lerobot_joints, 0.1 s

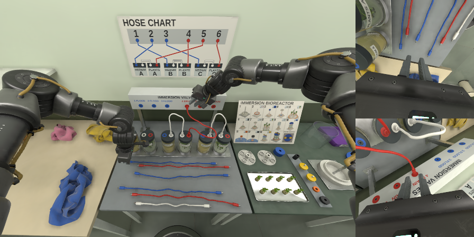R joints 102 22 -113 82 -39 4 -17, 692 -86 342, 39 43 -82, 2 88 47, 21. L joints 95 23 -127 109 -65 -9 83, 458 247 165, 1 17 -98, -100 2 -1, 21. Torso joints 884. Base. Head 0 45. Camera 131 0 783, 71 0 -70, 0 -100 0
{"right_j1.pos": 101.9, "right_j2.pos": 21.8, "right_j3.pos": -112.9, "right_j4.pos": 82.2, "right_j5.pos": -38.9, "right_j6.pos": 3.9, "right_j7.pos": -17.5, "right_grip.pos": 19, "left_j1.pos": 94.6, "left_j2.pos": 23.3, "left_j3.pos": -126.7, "left_j4.pos": 109.5, "left_j5.pos": -65.4, "left_j6.pos": -8.7, "left_j7.pos": 82.9, "left_grip.pos": 19, "t1.pos": 884.2, "forward.pos": 0.0, "left.pos": 0.0, "turn_left.pos": 0.0, "pan.pos": -0.1, "tilt.pos": 44.8}

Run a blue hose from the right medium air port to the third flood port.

{"right_j1.pos": 106.9, "right_j2.pos": 25.9, "right_j3.pos": -111.7, "right_j4.pos": 91.4, "right_j5.pos": -42.9, "right_j6.pos": 2.5, "right_j7.pos": -11.8, "right_grip.pos": 19, "left_j1.pos": 92.4, "left_j2.pos": 25.3, "left_j3.pos": -124.7, "left_j4.pos": 106.9, "left_j5.pos": -66.6, "left_j6.pos": -10.1, "left_j7.pos": 79.2, "left_grip.pos": 19, "t1.pos": 883.6, "forward.pos": -0.2, "left.pos": 0.0, "turn_left.pos": 0.0, "pan.pos": -0.1, "tilt.pos": 44.8}
